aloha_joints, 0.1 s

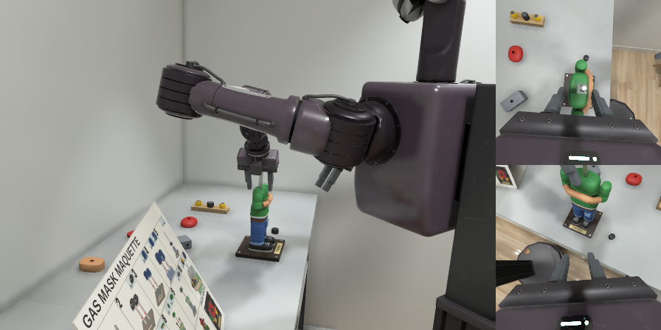R joints 105 58 -104 121 -55 11 -98, 449 -100 204, 13 48 -87, 97 -26 0, 35. L joints 107 45 -105 113 -57 -1 -66, 519 84 208, 32 -32 -89, -70 -71 1, 51. Torso joints 714. Base. Camera -435 749 536, 82 -53 -22, -54 -84 3
[1.869, 0.790, -1.837, 1.966, -1.003, -0.013, -1.151, 0.46, 1.837, 1.019, -1.824, 2.115, -0.954, 0.200, -1.718, 0.32, 0.714, 0.000, 0.000, 0.000]

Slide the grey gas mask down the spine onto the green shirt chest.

[1.929, 0.916, -1.809, 2.078, -1.068, 0.028, -1.140, 0.83, 1.844, 1.104, -1.831, 2.117, -0.981, 0.232, -1.797, 0.32, 0.714, 0.000, 0.000, 0.000]
